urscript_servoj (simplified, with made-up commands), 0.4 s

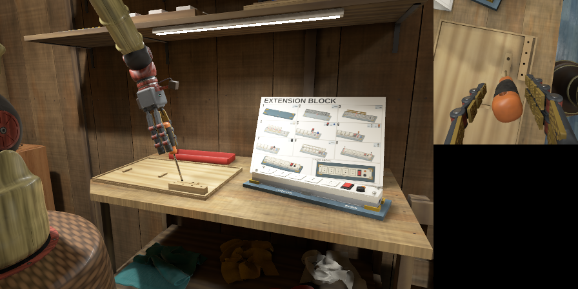R joints -27 2 35 94 -23 50 -77, 535 169 940, 15 -25 -96, -88 -48 -1, 70. Torso joints 140. Base. Camera -48 -530 1130, 74 64 -21, 65 -76 -2
servoj([-0.4756, 0.0386, 0.6142, 1.6332, -0.3931, 0.8741, -1.3379])
rq_move(120)
set_torso([0.140])
set_base([0.000, 0.000, 0.0000])

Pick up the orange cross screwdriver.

servoj([-0.4715, 0.0400, 0.6141, 1.6327, -0.3904, 0.8719, -1.3435])
